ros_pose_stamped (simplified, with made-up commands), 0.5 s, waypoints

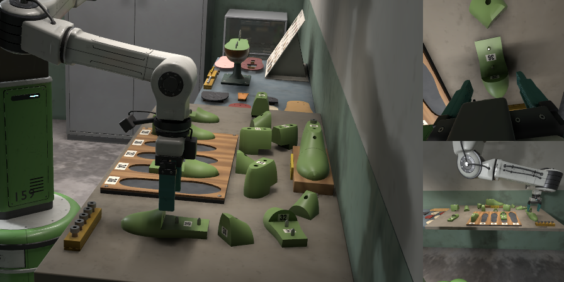R 889 -110 75, 0 0 -100, 73 -68 0, 88. Base. Camera 1842 -812 566, -73 61 -31, 63 78 5
pose: {position: {x: 0.8892, y: -0.1096, z: 0.0751}, orientation: {x: -0.917, y: -0.398, z: -0.001, w: 0.000}}
gripper: {position: 0.0878}
base: {forward: 0.0000, left: 0.0000, turn_left: 0.000}

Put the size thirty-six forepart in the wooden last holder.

pose: {position: {x: 0.8900, y: -0.1106, z: 0.0292}, orientation: {x: -0.918, y: -0.397, z: 0.000, w: 0.000}}
base: {forward: 0.0002, left: -0.0001, turn_left: 0.000}
